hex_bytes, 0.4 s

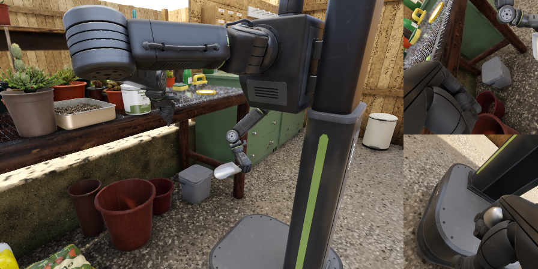R 221 586 1006, 0 100 0, 52 0 -86, 6, tips 13 17 105, 18 36 55, 6 34 54, -8 32 51, -18 31 46. L -124 238 765, -10 99 9, -26 6 -96, 0, tips 18 -37 68, 14 -40 105, 5 -36 62, -8 -34 56, -19 -32 50. Camera 1018, 0 34 94, 100 1 0

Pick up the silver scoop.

7FD8005D7800800800E7A8008008008008008008008008008008008008008008007BC7D45DB800800800FFF800800800800800800800800800800800800800800800
